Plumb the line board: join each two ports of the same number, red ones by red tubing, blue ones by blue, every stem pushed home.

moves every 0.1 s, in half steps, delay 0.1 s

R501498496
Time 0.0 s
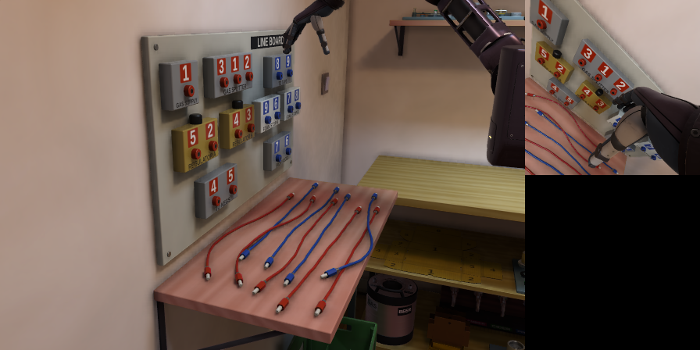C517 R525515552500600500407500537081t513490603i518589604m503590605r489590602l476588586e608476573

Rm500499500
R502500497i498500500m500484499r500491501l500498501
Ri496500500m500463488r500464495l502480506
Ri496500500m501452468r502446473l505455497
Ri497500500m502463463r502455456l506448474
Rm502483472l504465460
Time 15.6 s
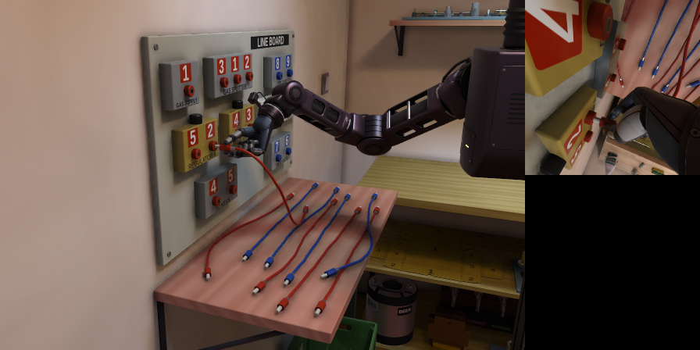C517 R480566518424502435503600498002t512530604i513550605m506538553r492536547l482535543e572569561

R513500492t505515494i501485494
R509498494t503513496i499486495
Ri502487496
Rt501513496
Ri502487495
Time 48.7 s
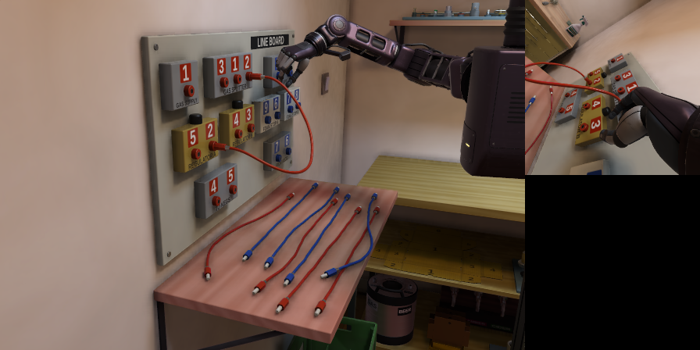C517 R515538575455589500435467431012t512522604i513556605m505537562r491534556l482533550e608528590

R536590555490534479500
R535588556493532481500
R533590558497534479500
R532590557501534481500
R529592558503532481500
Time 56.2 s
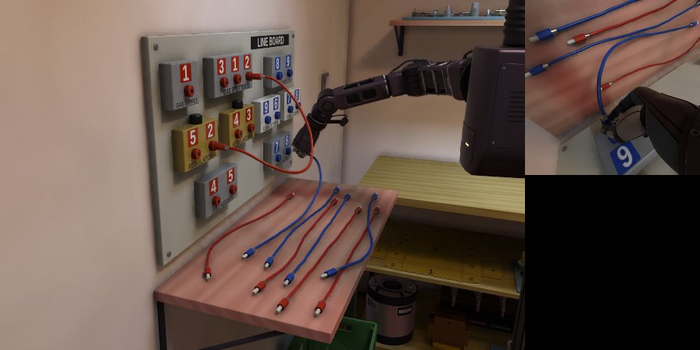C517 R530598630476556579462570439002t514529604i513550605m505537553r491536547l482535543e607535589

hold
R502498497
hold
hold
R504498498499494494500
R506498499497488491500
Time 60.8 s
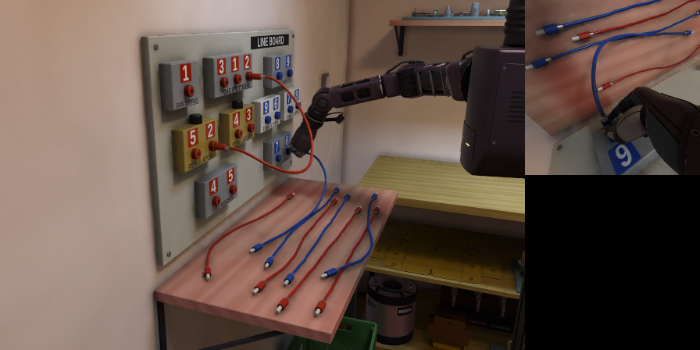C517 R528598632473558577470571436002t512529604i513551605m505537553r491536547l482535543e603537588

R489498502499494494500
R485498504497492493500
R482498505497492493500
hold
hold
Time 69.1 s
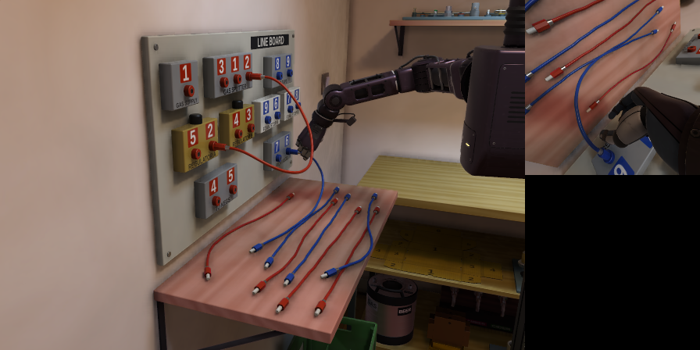C517 R535597614487571569447553434012t512522605i513556605m505536563r492534555l482533550e613533590

R521528413461548515500
R520530412461548515500
R514532413460548514500
R506534415460546514500
R497536414460546514500
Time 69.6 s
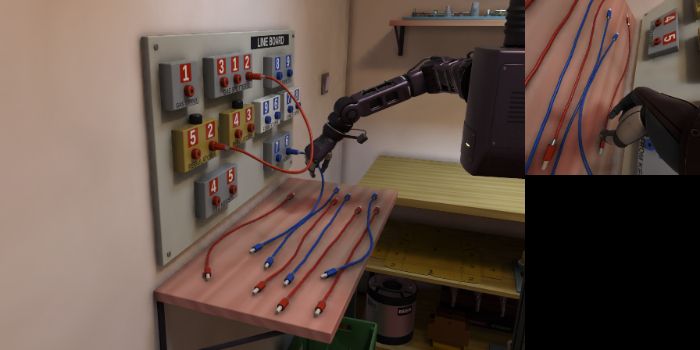C517 R540605592500590543416524450012t512522605i513556605m505536563r492534555l482533550e619533590

R488540413460546514500
R477542415460546514500
R468546419460548514500
R457546424460548514500e455540492
R450546424458548513500e453548488
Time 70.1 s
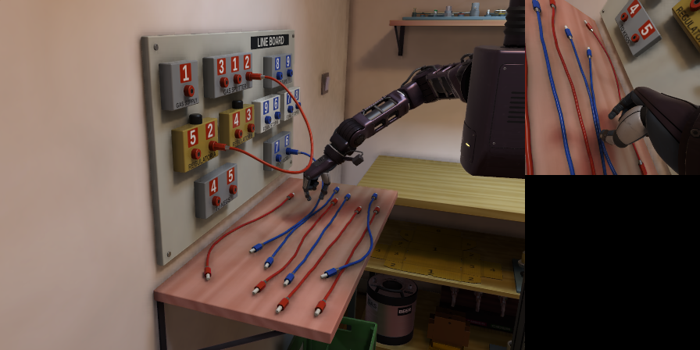C517 R535616570499600509401500485012t512522605i513556605m505536563r492534555l482533550e615539589

R443538424458546513500e454560482
R438534420459546511500
R432522419460546510500
R431508416463546509500
R429498419466544508500
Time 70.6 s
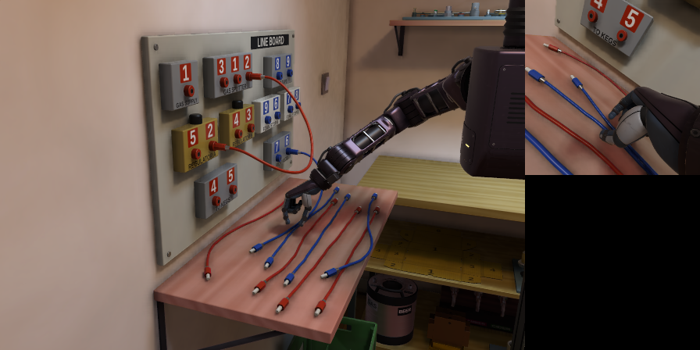C517 R518625549486596476404493527012t512522605i513556605m505536563r492534555l482533550e602555584

R427494423467542507500
R433498439472534506500
R444508458481526504500
R462512477487518501500
R484508492494508501500
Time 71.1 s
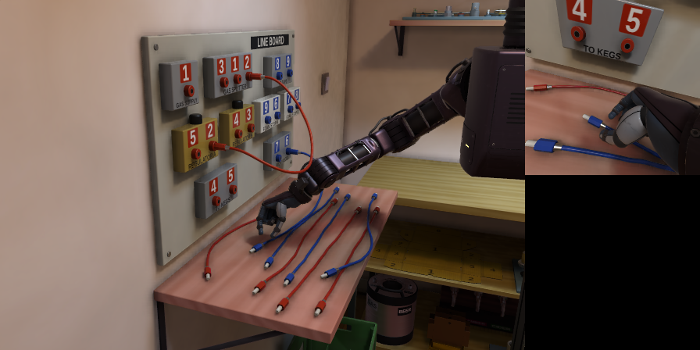C517 R501625533472587460417500556012t512522605i513556605m505536563r492534555l482533550e590570572

hold
hold
R502498497
R496504492
R484516485
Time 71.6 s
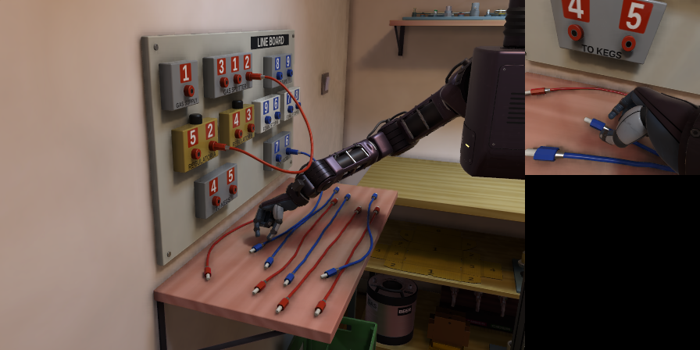C517 R500626532471586459418500557012t512522605i513556605m505536563r492534555l482533550e589572570

R481524482e477510480
R486528488
R494522494
hold
hold
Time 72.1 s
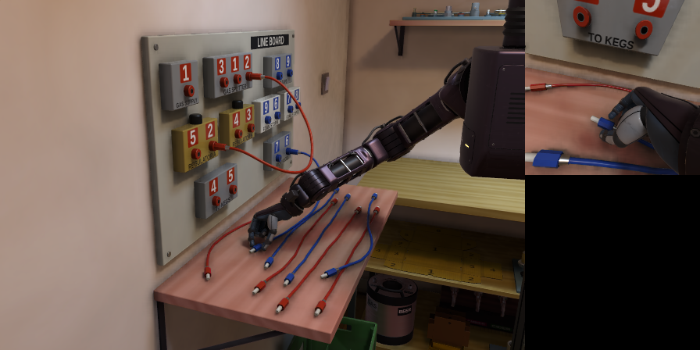C517 R497632530471586459418500557012t512522605i513556605m505536563r492534555l482533550e586575566

hold
hold
hold
R500500500
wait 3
Rt500506500i500496500
hold
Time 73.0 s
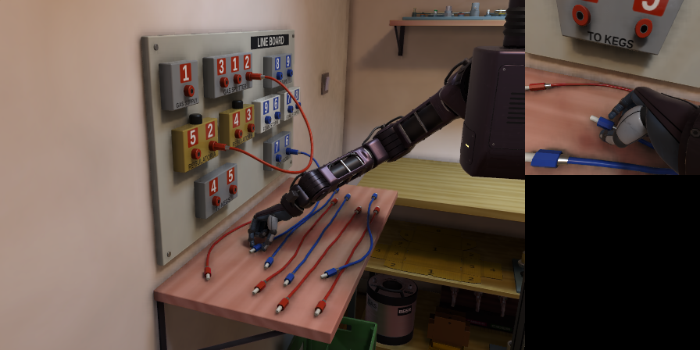C517 R497632530471586459418500557012t512522605i513556605m505536563r492534555l482533550e586575566

Ri500495500
Rt500505500i500495500
Rt500505500i500495500
Rt501506498i501495498m500500499
Rt502515494i503486494m500500498r500500498l500500498
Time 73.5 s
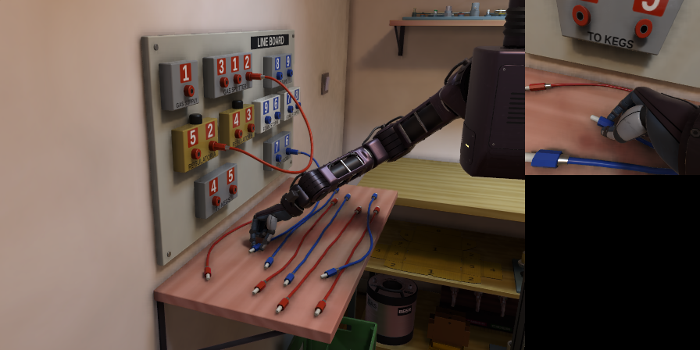C517 R497632530471586459418500557004t512528605i513552606m505536563r492534555l482533550e586575566

Rt503523489i504478489m500500497l501500498
Rt503524489i504477489r500500497
Rm500500497l501500498
Rt503522490m500500497r500500498
Rt504522490i503477489r500500498l500500498
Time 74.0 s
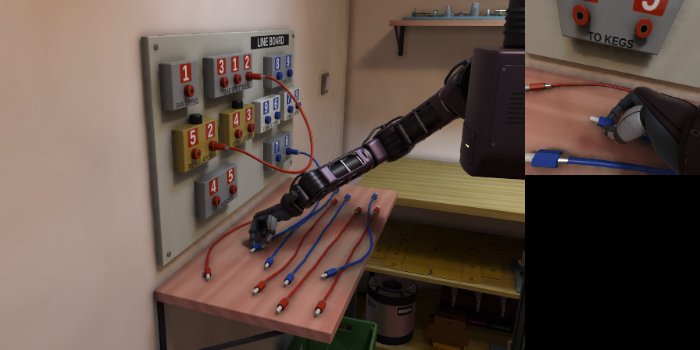C517 R497632530471586459418500557001t512530604i514551605m505536559r492534552l483533548e586575566

Rm500500497r500500498l500500498
R507492504499504502500
R513480516495508504500m500500497r500500498l500500498
R527470532486516510500
R536466548475526517500
R546470561466534523500m500501498r500501498l500501499
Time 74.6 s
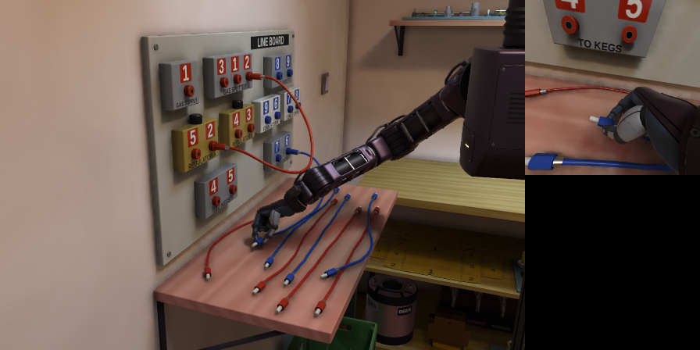C517 R499628534466584457422500562001t512530604i514551605m505536555r492533549l482533545e590574569

R549474571462540525500
R553476579458542523500e594502517
R554480581455542521500e589496514
R555478584455540518500e584490510
R555474587454540515500t505522490r499501499l500501499e582490506
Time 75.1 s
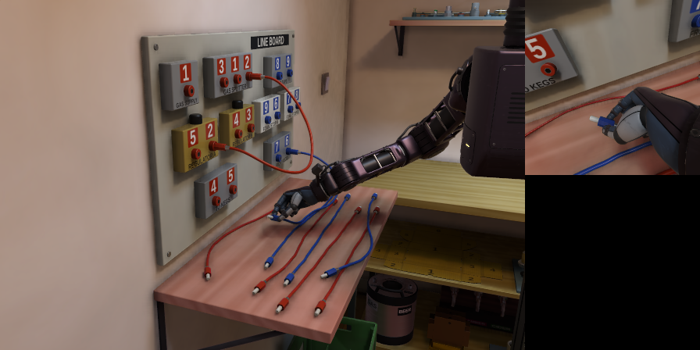C517 R511621552436557449446513583002t512530604i514551605m505537553r492534548l482534544e613575574

R555462587452538511500e579484504
R552450585452536507500e569474508
R546434583457534500500e556458518
R538422576460532495500e543442526
R531412566464526488500e527428532
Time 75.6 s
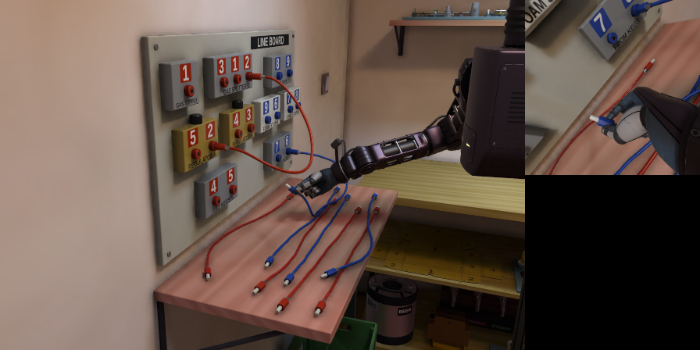C517 R524609575416532456473546585002t513530604i514551605m505537553r491535547l482535543e632568577

R526404563469524482500e514402540
R520400561474522473500e496380545
R512398558482520466500
R504396555489518459500
R497396555497516450500
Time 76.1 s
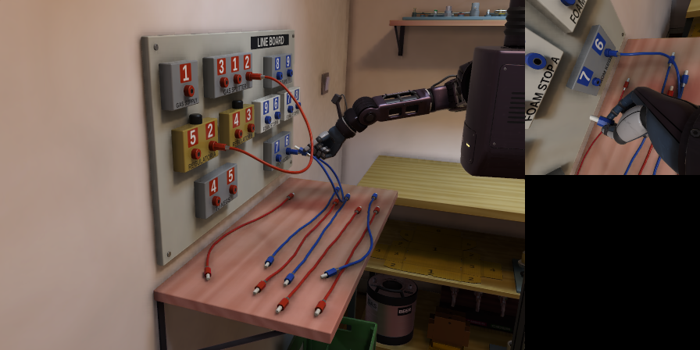C517 R531585593414538467502568573002t513530604i514551605m505537553r491535547l482535543e634543587

R483404554505514446500
R466422552514512447500e383336495
R454444541518510454500
R452470526514506468500
R467486514509504482500
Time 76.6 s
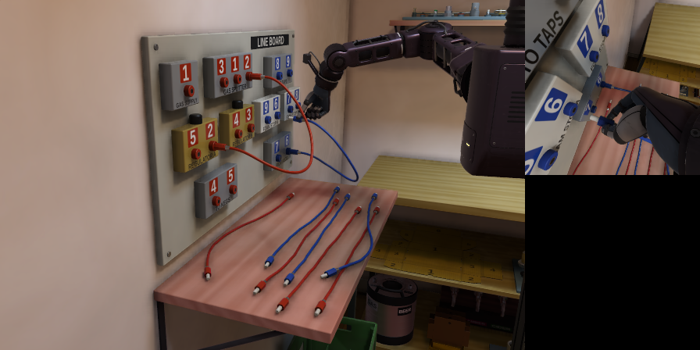C517 R526565607435573479539556574002t513530604i514551605m505537553r491535547l482535543e611508588

hold
hold
hold
R502498497
hold
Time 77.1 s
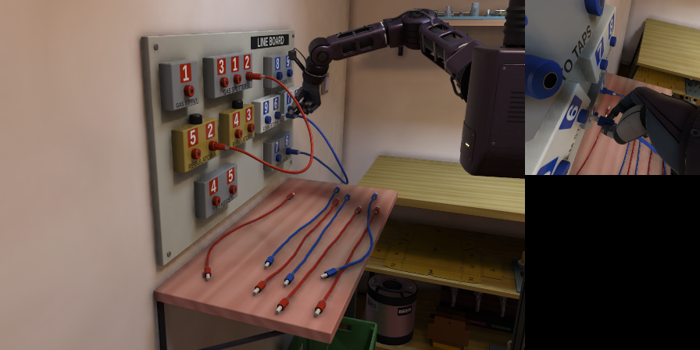C517 R522564609441579483544550575002t513530604i514551605m505537553r491535547l482535543e602503585

hold
R499498497t505522490r500501500
R499498497
hold
R501498496
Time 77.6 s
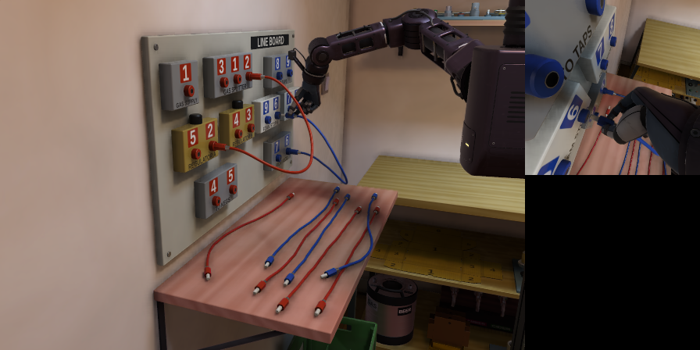C517 R521564609440579483544549575002t514530604i514551605m505537553r491536547l482535543e602503585

hold
hold
R503502499503484507500
R504502501505470511500
R503502502504476508500
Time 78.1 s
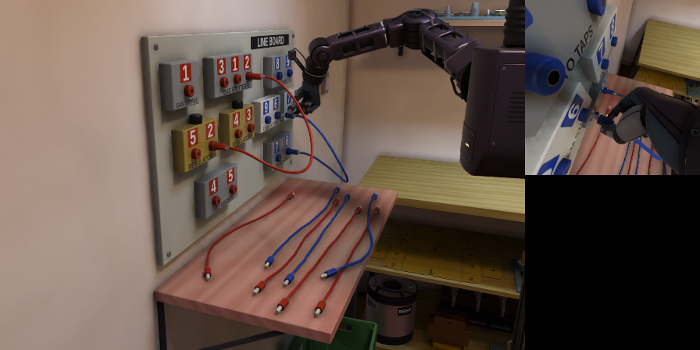C517 R521564608440578481540550577002t515530604i514551605m505537553r491536547l482535543e603504585

R500500500501490503500
R494498498
R489498498t501522490
R490498501
R492500502
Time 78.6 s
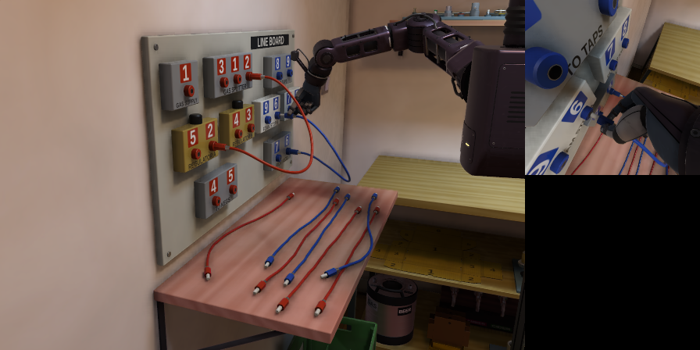C517 R520564609440576476530550581002t515530604i514551605m505537553r491536547l482535543e605506586

R494498501
hold
hold
hold
hold
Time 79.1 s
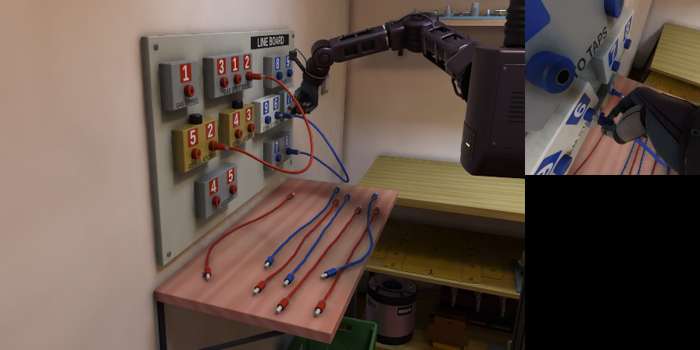C517 R519564610440576476530550581002t514530604i514551605m505537553r491536547l482535543e603505586

R496500499501504498500
R490500501499508497500
R484500502499510494500
R482498502499508494500
hold
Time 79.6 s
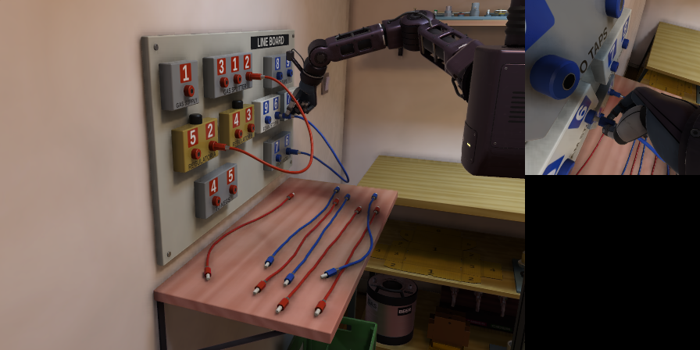C517 R518564610441578478536549579002t512530604i514551605m505537553r491536547l482535543e600504585

R491500499498502499500
hold
hold
R497500498502492504500t504517494i502482493
R499500497504486508500t502506498i501494498
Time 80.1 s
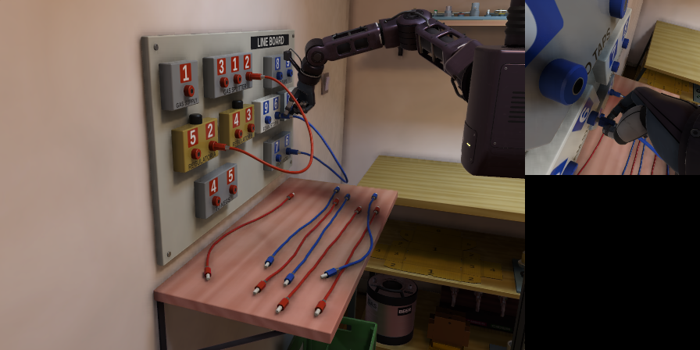C517 R518564611441578478537550578002t512530604i514551605m505537553r491536547l482535543e598504584

R501500496503488507500t500499500i501501500
R501498496t500498500i501502500
R506500494
R514502490
R520502487
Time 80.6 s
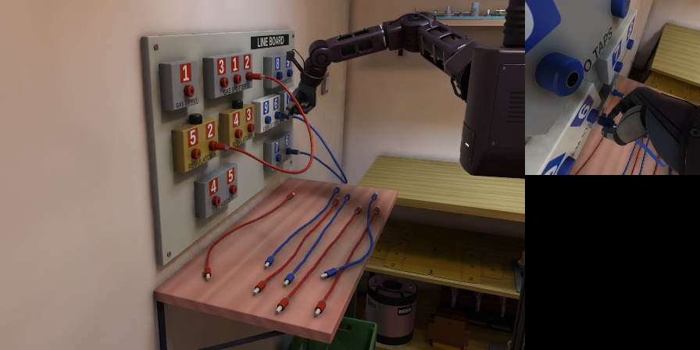C517 R518565610440576476530550581006t512527604i514554605m505537553r491536547l482535543e602505585

R523502487
R518502491
Rt500498500i500499500m500499503r500499502l500500501
Ri499500500m500500505r500498505l501498505
Rm500500505r500500504l500499504
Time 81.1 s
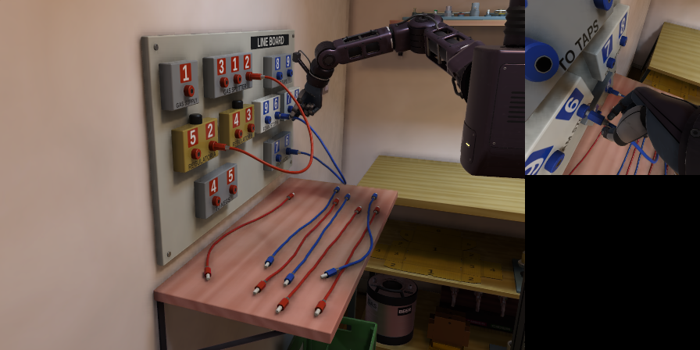C517 R522565608440576476530550581006t512527604i514553605m505537554r491535548l481535543e607506587

Rm500500504r500499503l501498503
Rt501503500i500496500m500500506r500499505l500499504
R499498497
R498498499r500500503
Rt500503500i500496500
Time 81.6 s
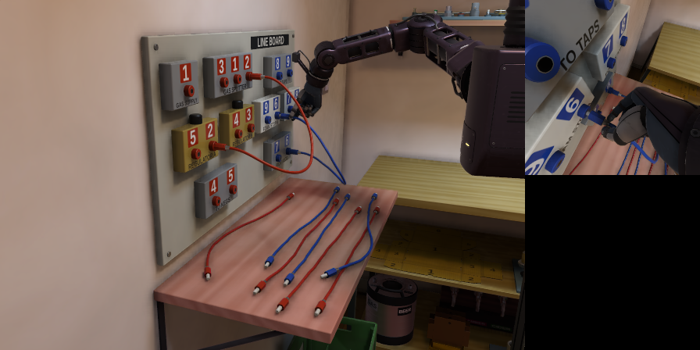C517 R522565608440576476530550581003t513528604i513550605m505537562r491533555l482532550e606506587

Rt500502501i500496501
Rt500502500
R496498499t500503500i501494499
R484500502t500505500i501492498
R475500505i501492498
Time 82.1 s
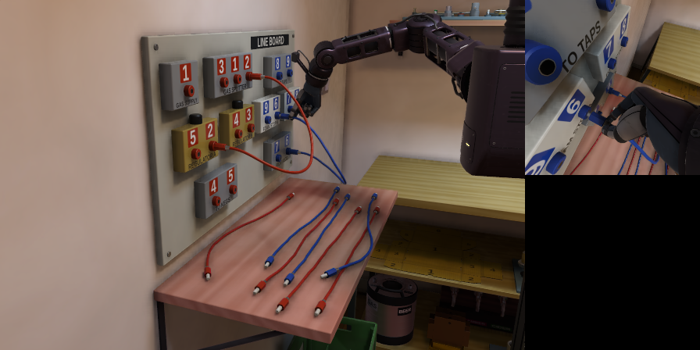C517 R521565609440576476530550581000t512530604i513547606m505537563r491534555l482532550e606506586

R470498506t501505500
R468498505t502507500i501495499
R469500503t503508500
Rt504510499
Rt509511497i502487496
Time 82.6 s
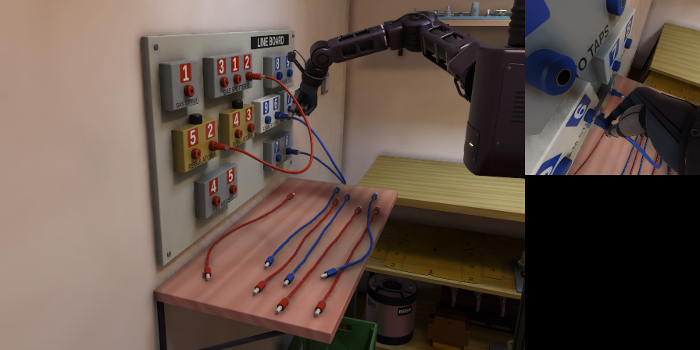C517 R519565610440576476531550581000t503531605i513549607m505537563r491534555l482532550e601505585

Rt511523493i504476490m500500498r500500498l501501498
Rt512529489i506468485l501500498
R489502498t511524492i505473489
R499498494t511507498i502488495r500500501l500500501
R500496493t510492500i500502498m500500501
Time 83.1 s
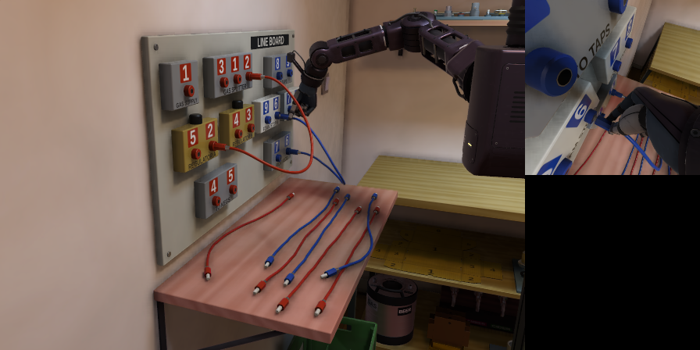C517 R519566611440577476531550581000t503535604i513548607m505537561r492534554l482533548e601505585

R500498493t509489500i499506498m500500502r500500502
R500496493t510489500i499507498l500500501
R506496492t510490500
R508496491t509490501i499502501
R512496489t508490501i500500501
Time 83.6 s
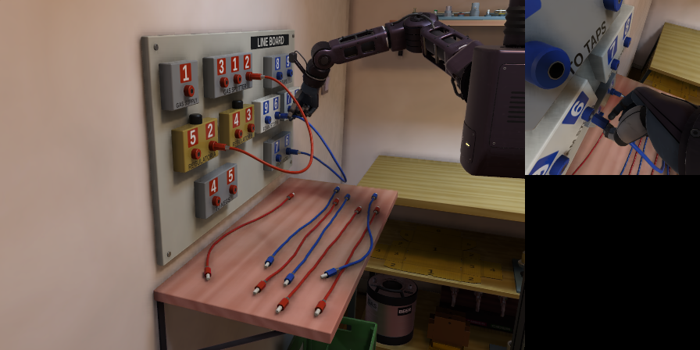C517 R520566610440576476530550581005t511528603i513555604m505537563r492534556l482533550e603506586

R511494488t506491501
Rt502497501i500499500
Rt497503501
Rt495505501
R501500498
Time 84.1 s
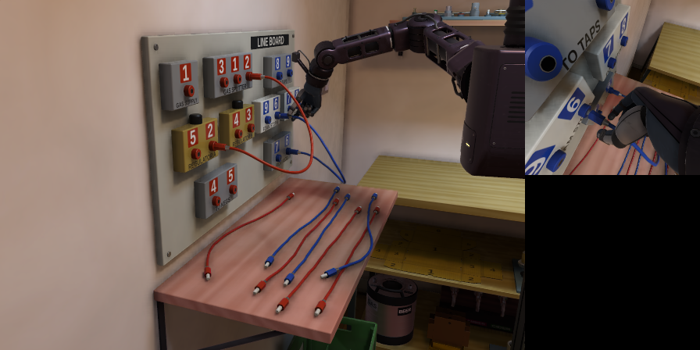C517 R522565608440576476530550581012t516521605i513554605m505537563r492534556l482533550e606506586

hold
hold
Rt500506500i501495500
R501498498
Rt500506500i501494500
